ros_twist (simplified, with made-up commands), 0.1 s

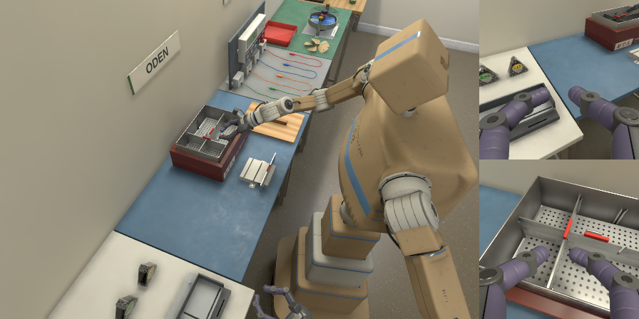R 571 -233 180, 81 2 -59, 3 -100 1, 20, tips 0 -19 146, 0 18 146. L 339 430 259, 72 -60 -34, -64 -77 0, 18, tips 0 18 146, 0 -17 146. Base. Camera 367 724 1150, 9 -64 -76, -99 -14 1

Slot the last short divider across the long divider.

right_twist: {linear: {x: -0.124, y: 0.023, z: -0.009}, angular: {x: 0.01, y: 0.03, z: 0.67}}
right_gripper: {position: 0.022}
right_thumb: {thumb_x: 0.000, thumb_y: 0.000, thumb_z: 0.000}
right_index: {index_x: 0.000, index_y: 0.000, index_z: 0.000}
left_twist: {linear: {x: 0.000, y: 0.000, z: 0.000}, angular: {x: 0.00, y: 0.00, z: 0.00}}
left_gripper: {position: 0.017}
left_thumb: {thumb_x: 0.000, thumb_y: 0.000, thumb_z: 0.000}
left_index: {index_x: 0.000, index_y: 0.000, index_z: 0.000}
cmd_vel: {linear: {x: 0.000, y: 0.000}, angular: {z: 0.00}}
